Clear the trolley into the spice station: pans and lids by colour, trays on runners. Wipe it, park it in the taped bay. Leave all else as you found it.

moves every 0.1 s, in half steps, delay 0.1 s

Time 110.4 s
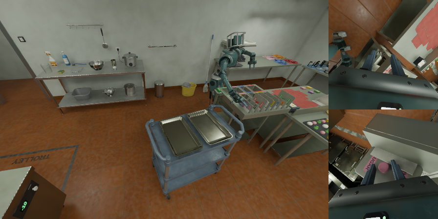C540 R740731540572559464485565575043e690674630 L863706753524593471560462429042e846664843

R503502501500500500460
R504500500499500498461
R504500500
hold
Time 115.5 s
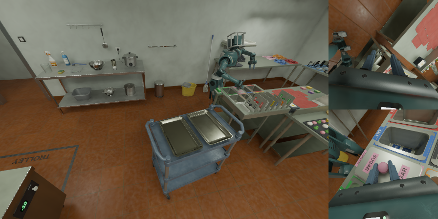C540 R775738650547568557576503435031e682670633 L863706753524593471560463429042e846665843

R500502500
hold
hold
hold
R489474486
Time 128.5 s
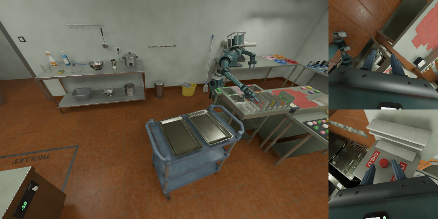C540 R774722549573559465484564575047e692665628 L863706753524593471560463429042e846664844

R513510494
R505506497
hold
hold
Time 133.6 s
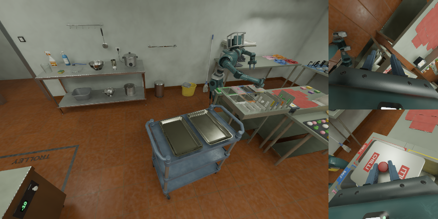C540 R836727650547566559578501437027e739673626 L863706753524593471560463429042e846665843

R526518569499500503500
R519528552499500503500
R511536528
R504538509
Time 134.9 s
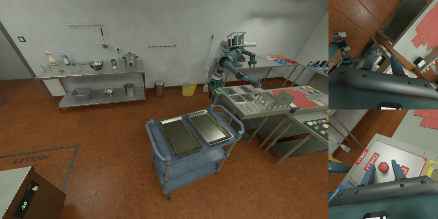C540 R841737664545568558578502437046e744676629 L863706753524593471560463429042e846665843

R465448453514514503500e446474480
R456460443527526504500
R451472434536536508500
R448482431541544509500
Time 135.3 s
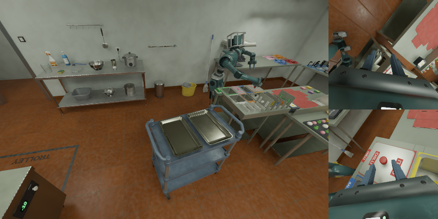C540 R834727654550562560571510430046e735673625 L863706753524593471560462429042e846664844

R448486431543546508500
R447486429543544508500
R448486427544544510500
R450488425544546510500
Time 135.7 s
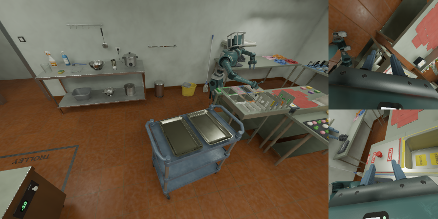C540 R821723636569545556538543418046e712676625 L863706753524593471560462429042e846664844

R450488425543546508500
R447488425543546508500e437488510
R447488425544546510500
R446488423544546510500
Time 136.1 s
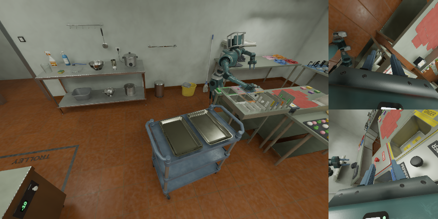C540 R809720620585533541506571430046e698674627 L863706753524593471560462429042e846664844

R446490423541544509500
R446490423541544509500
R446490423543544508500
R444492420544546510500
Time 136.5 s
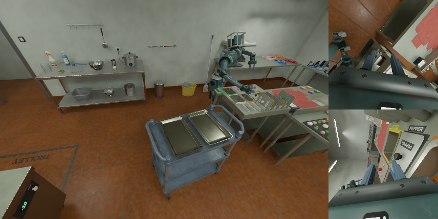C540 R796718603594529520481589459046e687671630 L863706753524593471560462429042e846664844

R442494421543546511500
R442494421543546511500
R444494424543546508500
R441494424543546508500
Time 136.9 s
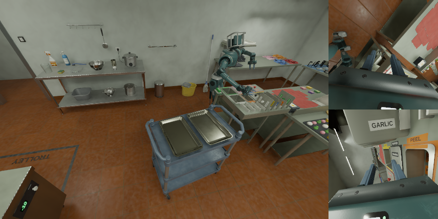C540 R785716587595532499468595495046e681668633 L863706753524593471560462429042e846664844

R438494423544546510500
R438494423544546510500
R440496425543546508500
R440496425543546508500
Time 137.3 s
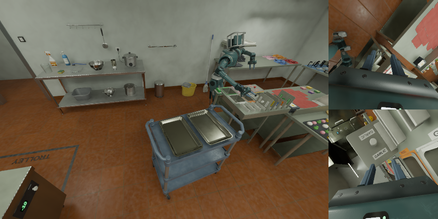C540 R771715570588542478468587538046e677665635 L863706753524593471560462429042e846664844

R442496428541544509500
R446496435539540508500
R464498459527526504500
R485500484511512502500
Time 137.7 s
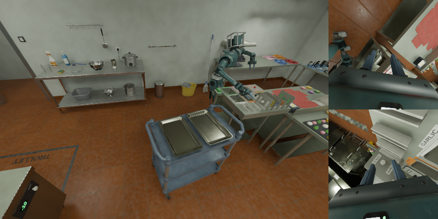C540 R758714555576556466482568571046e678664635 L863706753524593471560462429042e846664844

hold
hold
hold
hold
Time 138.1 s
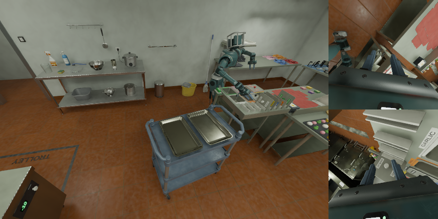C540 R756714552573558465485564575046e678664634 L863706753524593471560462429042e846664844

B500501500
B504505500
B511512499
B518519499
B522525499
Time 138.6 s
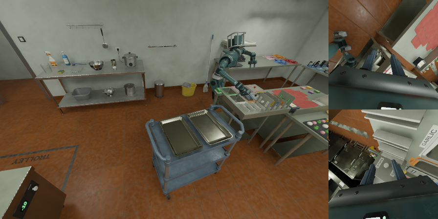C540 R760714553573558464485565575046e684664636 L867706754525593471560462429042e853664844

B525529500
B526530499
B524527499
B519521499
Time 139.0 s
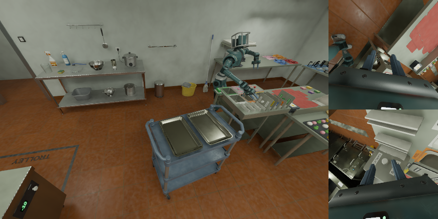C540 R774714556573558464485565575046e697664638 L882706756524593471560462429042e866664847

B513515500
B505507500
hold
hold
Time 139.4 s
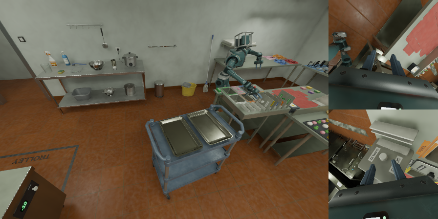C540 R784714558573558464485565575046e706664640 L892706758524593471560463429042e875664848

hold
hold
hold
hold
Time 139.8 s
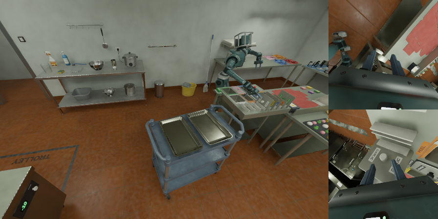C540 R783714558573558464485565575046e705664640 L891706758524593471560463429042e875664848

R525522487
R549544473499498503500
R554546473
R541534478
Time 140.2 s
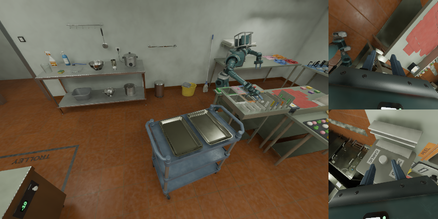C540 R788718555573559465484564575046e712666636 L891706758524593471560462429042e875664848

R526520488
R513510494
R505504497
hold
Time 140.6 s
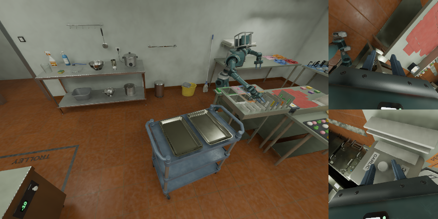C540 R795724552573559465484565575046e720670633 L891706758524593471560462429042e875664848

R500500500
R500500500500500500460
R500500500500500500460
R500500500500500500460
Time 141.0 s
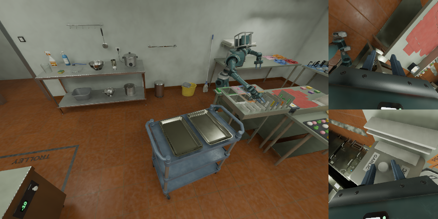C540 R795724551573559465484565575034e720670633 L891706758524593471560462429042e875664848

R500500500500500500466
hold
hold
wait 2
R500472500
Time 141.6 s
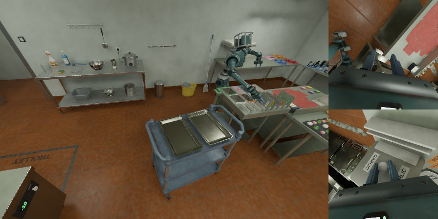C540 R795724551573559465484565575027e720670633 L891706758524593471560462429042e875664848

R498444501
R493436512500500507500
R487446528496500517500
R472468549493500530500
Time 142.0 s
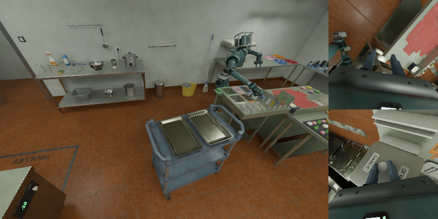C540 R793712554568563464480564574027e714664635 L891706758524593471560463429042e875664848

R462492567491498541500
R456504579489498550500
R449510587489500557500
R444512591487500561500
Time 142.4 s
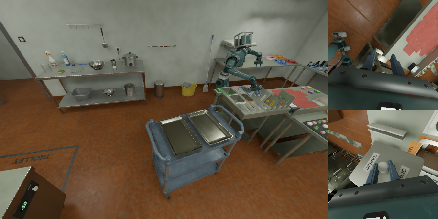C540 R785712568546579460460559570027e706662640 L891706758524593471560463429042e875664848

R441516593486500564500
R441522593487500565500
R441526593487500565500
R442530595488500563500
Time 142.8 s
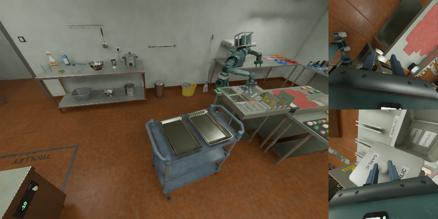C540 R773715589504587450435540565027e700662643 L891706758524593471560463429042e875664848

R442534595488500563500
R442538595489502564500
R444540591491502563500e558510465 Le501500502
R455534574492500550500
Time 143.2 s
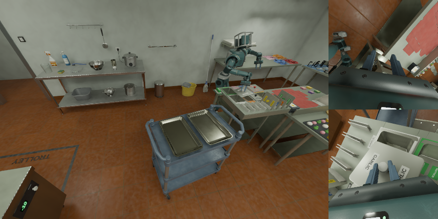C540 R760722610465574443423513563027e705663640 L891706758524593471560462429042e875664848

R476516540494500528500
R489510516500500512500
hold
hold
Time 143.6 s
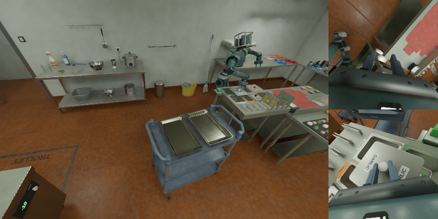C540 R756726618453565440422501562027e713665636 L891706758524593471560463429042e875664848

hold
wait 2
R480502451499502503500
R462506403
R456512391499500503500
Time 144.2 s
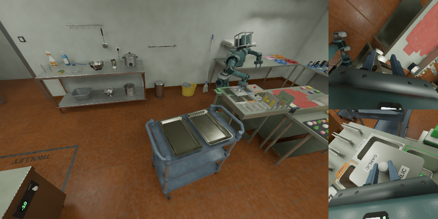C540 R754726614452564440422500563027e711665637 L891706758524593471560462429042e875664848

R459520400499500503500
R475534440
R489544476
R500536496
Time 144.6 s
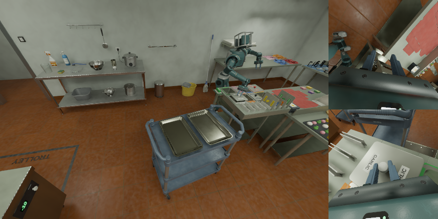C540 R746731594450563441423498564027e707664639 L891706758524593471560462429042e875664848

R500520500500500500520
R500508500
hold
hold
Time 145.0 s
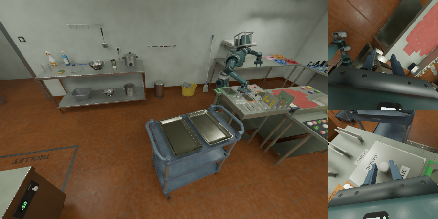C540 R745736593450563441423498563039e709665638 L891706758524593471560462429042e875664848

hold
hold
R511474514
R525452524501500497500
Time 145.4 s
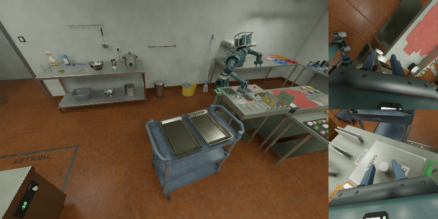C540 R746736593450563441423498563047e709665638 L891706758524593471560463429042e875664848

R540452510502500482500
R553464487506500465500
R562476467509500451500
R569484456513500442500
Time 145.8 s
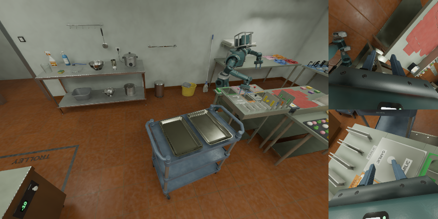C540 R758726592467576444424514564047e706663640 L891706758524593471560462429042e875664848

R570486453513500439500
R571484452513498439500
R570482450511498440500
R570480450511500440500
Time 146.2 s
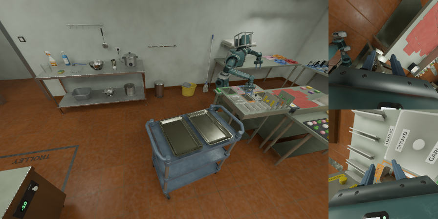C540 R771723583501587451435538566047e704662641 L891706758524593471560462429042e875664848

R571480452513500439500
R571480452513500439500
R568478451511500440500
R568476451510500439500
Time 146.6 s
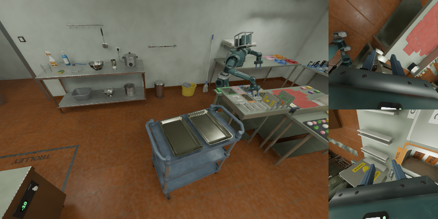C540 R787719572540582459457557570047e705662640 L891706758524593471560462429042e875664848

R565476453513500442500e530502483 Le501500502
R556478457511500447500e533506481
R537484469506502465500e526510488
R513496487501500487500
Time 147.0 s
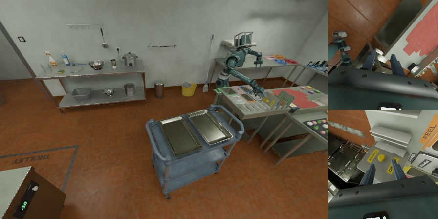C540 R800713562570562464482564575047e712663636 L891706758524593471560463429042e875665848

R503500498500500496500
hold
R501502502
hold
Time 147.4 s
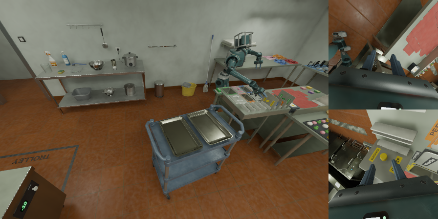C540 R801713561572559464485564575047e713664636 L891706758524593471560462429042e875665848

hold
R526524485500498500497
R552546474
R555550474
R541538478
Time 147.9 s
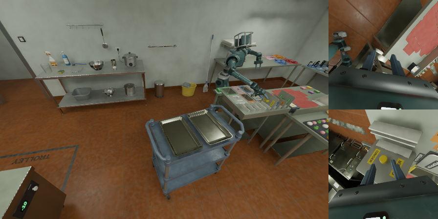C540 R808720558573559465484564575044e723668632 L891706758524593471560463429042e875665848

R525522487
R515512493
hold
hold
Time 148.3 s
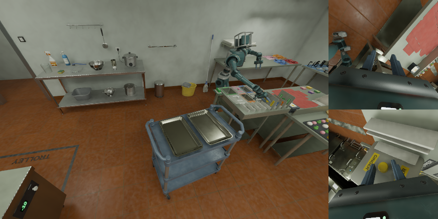C540 R813724555573559465484564575044e729670631 L891706758524593471560462429042e875665848

R497498499500500500460
R500500500500500500460
R500500500500500500460
hold
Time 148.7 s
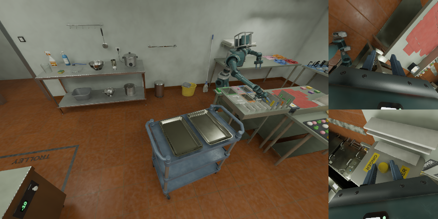C540 R813724555573559465484564575028e729671631 L891706758524593471560462429042e875665848

hold
hold
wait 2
R500472500
R500446500
